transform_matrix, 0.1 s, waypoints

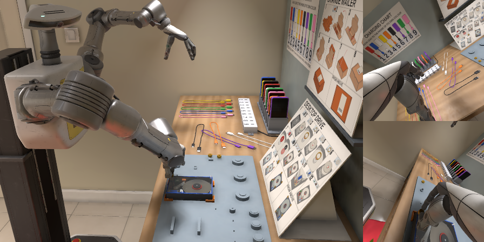R 469 -125 50, 1 3 -100, 25 97 3, 1, tips 17 37 123, 19 62 123, 7 48 68, -11 47 60. L 450 419 336, 0 0 -100, -100 0 0, 104, tips 9 10 133, 25 -112 135, 6 -113 135, -11 -113 131. Base. Camera 604 -1133 662, -9 92 -38, 100 9 -2
right matrix: -0.967 0.254 0.007 0.469 0.254 0.967 0.029 -0.125 0.000 0.030 -1.000 0.050; gripper: 0.001; thumb: 0.017 0.037 0.123; index: 0.019 0.062 0.123; middle: 0.007 0.048 0.068; ring: -0.011 0.047 0.060
left matrix: 0.001 -1.000 0.003 0.450 -1.000 -0.001 -0.001 0.419 0.001 -0.003 -1.000 0.336; gripper: 0.104; thumb: 0.009 0.010 0.133; index: 0.025 -0.112 0.135; middle: 0.006 -0.113 0.135; ring: -0.011 -0.113 0.131
base: 0.000 0.000 0.000

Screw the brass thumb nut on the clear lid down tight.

right matrix: -0.902 0.432 0.012 0.468 0.432 0.901 0.035 -0.124 0.005 0.037 -0.999 0.048; gripper: 0.000; thumb: 0.018 0.049 0.119; index: 0.021 0.053 0.119
left matrix: 0.000 -1.000 0.001 0.451 -1.000 0.000 -0.001 0.419 0.001 -0.001 -1.000 0.336
base: 0.000 -0.001 0.000
